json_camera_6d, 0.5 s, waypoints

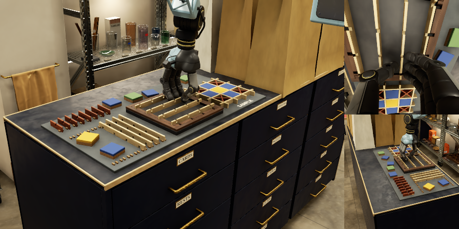R 28 -70 1373, -9 87 49, -73 -39 56, 13, tips 0 -19 176, 30 17 178, 0 17 178, -30 17 178. Base. Camera 574, 2 -91 -42
{"arm": {"position": [0.028, -0.070, 1.373], "rotation": [-0.678, 0.306, -0.668, -0.729, -0.393, 0.561], "gripper": 0.013, "thumb": [0.000, -0.019, 0.176], "index": [0.030, 0.017, 0.178], "middle": [0.000, 0.017, 0.178], "ring": [-0.030, 0.017, 0.178]}, "base": [0.000, 0.000, 0.000]}

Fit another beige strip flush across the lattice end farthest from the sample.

{"arm": {"position": [0.019, -0.085, 1.344], "rotation": [-0.569, 0.346, -0.746, -0.816, -0.348, 0.461], "gripper": 0.013, "thumb": [0.000, -0.019, 0.176], "index": [0.030, 0.017, 0.178], "middle": [0.000, 0.018, 0.178], "ring": [-0.030, 0.017, 0.178]}, "base": [0.000, 0.000, 0.000]}
